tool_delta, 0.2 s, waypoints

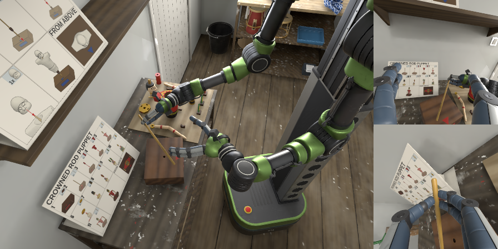R -225 917 715, -79 51 -34, 18 73 66, 4, tips 0 -10 145, 12 11 147, -12 12 146. L -34 700 487, -90 9 43, 44 0 90, 126, tips 0 75 145, 12 -74 147, -12 -74 147. Base. Camera 1877, -3 80 60, 100 4 0

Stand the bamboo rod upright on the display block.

R505474493509504485496t500516493i500483492m500485493 L500500500 B500500500
